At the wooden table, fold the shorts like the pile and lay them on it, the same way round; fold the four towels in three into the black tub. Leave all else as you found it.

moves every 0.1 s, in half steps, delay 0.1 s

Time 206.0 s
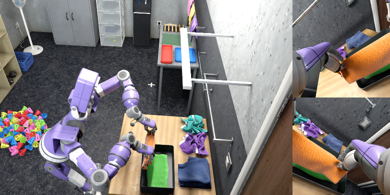C541 R514846500514599499599486492005t514533625i523553626m509553627r487549623e446809435 L517846551514599499401514508003t518461624i521441626m502445626r488451621e468781624

R491530466499498503500 L488530468500498504500
R491536466500498504500 L490534467500498504500
R493540465500498504500 L491538468
R494542466500498504500 L492540470500498504500e518518464
R496540473 L495542475e518514467
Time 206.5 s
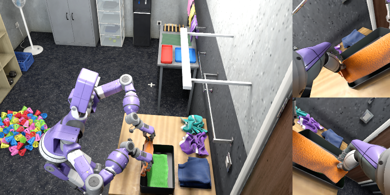C541 R511855491510599499599490493005t514533625i523553626m509553627r487549623e438813429 L514855543511599499401511508003t518461624i521441626m502446626r488451621e474786615

R497540479499500503500 L498540480500498504500
R499542487500500504500 L499540487
R502544492500498504500 L501544495500498504500
R506544494500498504500e502510503 L506546499
R514544496e511508510 L515544498500500504500
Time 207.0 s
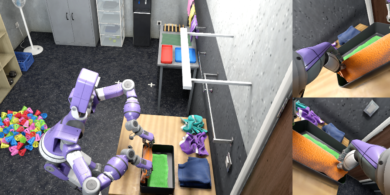C541 R511866487507600500600493494005t514533625i523553626m509553627r487549622e436816429 L514866539507600499400507506003t518462624i521441626m502446626r488451621e476792610

R524542498499500503500e512516512 L525544499
R531538498e516516516 L532538500
R536534498501500502500 L535534500501500502500m503512494
R538530498501500502500 L539532500
R540530497 L541530499
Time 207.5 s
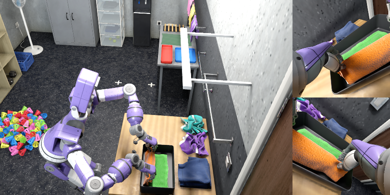C541 R518877486504600500600495494005t514533625i522553626m509553627r487548622e440820433 L521877538504600500400504506003t518462624i521441626m503446626r488451621e478799606

R540532497499500503500 L541532499499500503500
R538532498 L539532500e503516482
R536534498501500502500 L535534500
R533536497501500502500 L534536499501498502500
R531538498499500503500 L531538501500498504500
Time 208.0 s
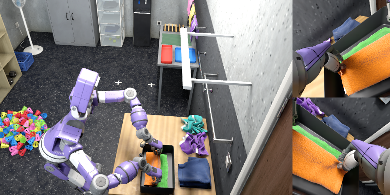C541 R528885485502600500600498494005t513532625i522553626m509553627r487548622e446824439 L531885537502600500400502507003t519462624i521441626m503446626r488451621e479805601

R529534497499500503500 L528534500
R521528500 L522528501
R513522499 L515522503501500502500
R508516498 L509516504
L506514503
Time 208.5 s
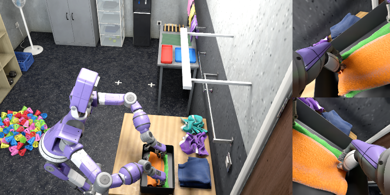C541 R533892485501600500600499494005t513532625i522552626m509553627r487549622e449826443 L536891536500600500400500506003t519462624i521441626m503446626r488451621e479809597

R502510499499500503500
hold
hold
hold
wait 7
R503506498t506540482i496477489m496487493 L505506504
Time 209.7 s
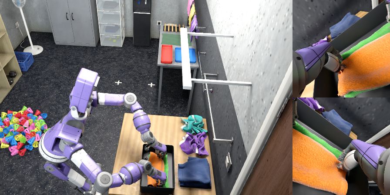C541 R533892485500600500600500494005t513532625i522552626m509553627r487549622e449826443 L536892536500600500400500506004t519462624i521441626m503446626r488451621e479809597

R508502498t504528489i497487494m496494495r499506500 L507502505t499478490i500514494m501504497r499493501
R508502498t503503498i499510501m496511499r499517501 L509504504t497502499i500496499m501489500r499483501
R506504499t503486499i499521500m499521499r499526500 L509506504t496520500i500483499m501483499r499472501
R506504499t504482499i500520499m499519499r501519500 L508506502t495524500i499482499m501485499r501481500
R505504501t502481500i500520497m500516499r502509498 L505504501t495524500i500484499m500483499
